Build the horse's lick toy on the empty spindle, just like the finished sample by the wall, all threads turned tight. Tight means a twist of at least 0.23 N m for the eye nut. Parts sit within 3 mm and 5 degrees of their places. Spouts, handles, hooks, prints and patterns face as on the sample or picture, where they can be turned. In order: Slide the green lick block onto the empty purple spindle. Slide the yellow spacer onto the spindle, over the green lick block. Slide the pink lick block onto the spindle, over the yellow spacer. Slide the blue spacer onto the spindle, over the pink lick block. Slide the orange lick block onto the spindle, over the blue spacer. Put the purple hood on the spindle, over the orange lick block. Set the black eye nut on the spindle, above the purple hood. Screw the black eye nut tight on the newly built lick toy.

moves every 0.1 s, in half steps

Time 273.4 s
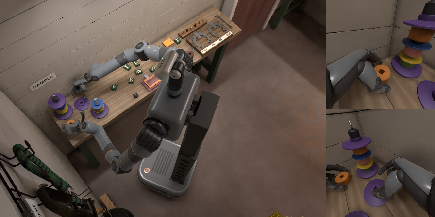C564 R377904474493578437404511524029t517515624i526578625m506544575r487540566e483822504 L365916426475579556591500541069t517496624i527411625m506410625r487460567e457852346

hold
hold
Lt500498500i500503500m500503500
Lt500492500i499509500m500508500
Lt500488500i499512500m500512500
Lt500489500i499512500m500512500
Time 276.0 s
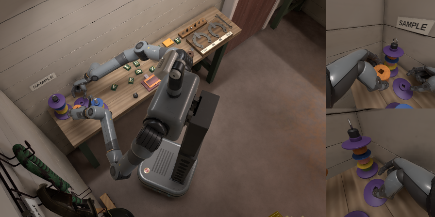C564 R377904474493578437404511524029t517515624i526578625m506544575r487540566e483822504 L384879438480580557594500533048t516486623i526423625m506421625r486457556e457850339

L567418542502508499500e490500517
L568424543502508499500e492504523
L573436546500508500500e496508532
R500498500 L573452546500508500500e499508535
L559484538e504508526
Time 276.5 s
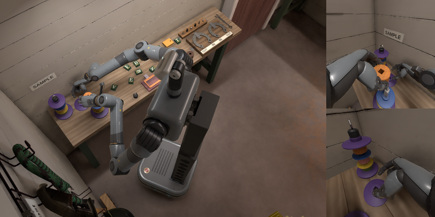C564 R377904474493578437404511524029t517515624i526578625m506544575r487540566e483821504 L402862450484579558596500527048t516487623i526423625m506421625r486457556e455851345

L539508527500504500500
L520514511
hold
hold
hold
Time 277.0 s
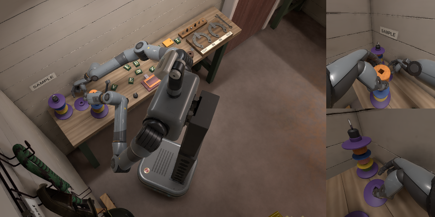C564 R377904474493578437404511524029t517515624i526578625m506544575r487540566e483821504 L408864454485580559597500525048t517487623i526423625m506421625r486457556e456852348

hold
hold
L501498502
L501496502
L503496501
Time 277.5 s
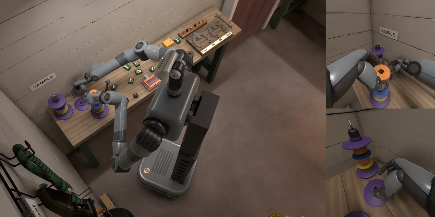C564 R377904474493578437404511524029t517515624i526578625m506544575r487540566e483821504 L408864454485580559597500525048t517487623i526423625m506421625r486457556e456852348

hold
hold
hold
L496510502
L493522503497500499500
L494526502
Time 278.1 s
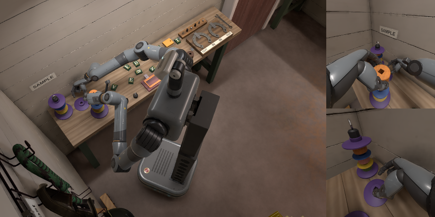C564 R377904474493578437404511524029t517515624i526578625m506544575r487540566e483821504 L407866455485580558597500525048t517487623i526423625m506421625r486457556e457852348

L498524501
L500524500
L502522499
L501520497t504478496
L502522499
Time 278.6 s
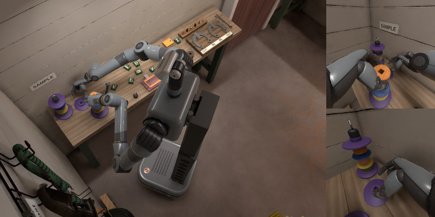C564 R377904474493578437404511524029t517515624i526578625m506544575r487540566e483821504 L407873455485580558597500525048t517487623i526423625m506421625r486457556e458853348

L500530500e501502497
L500538500500498500500e504502498
L501542502500496500500e508504503
L503542501500496500500e510506504
L503534501500496500500e508504503
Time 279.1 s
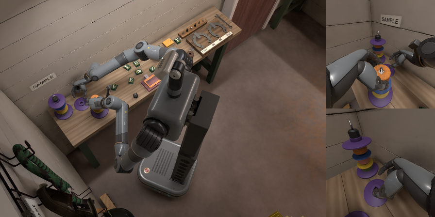C564 R377904474493578437404511524029t517515624i526578625m506544575r487540566e483821504 L407883455484581557596500527048t518487623i526423625m506421625r486457556e460854347

L501522502
L501510502t501478496
hold
hold
Lt502483498i499508499m500509498
